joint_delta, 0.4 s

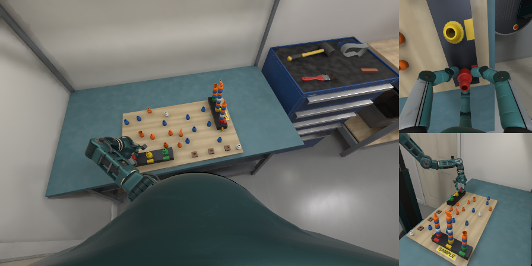R joints -49 28 65 -39 -88 -99, 434 309 61, -1 0 -100, -85 53 1, 27, tips 0 -23 152, 18 10 151, -18 10 152. Torso joints 810. Base. Camera 97 -3 839, 51 -3 -86, -5 -100 0

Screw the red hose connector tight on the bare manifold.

R535411646654710075499t500501500i499500500m501500500 B500500500
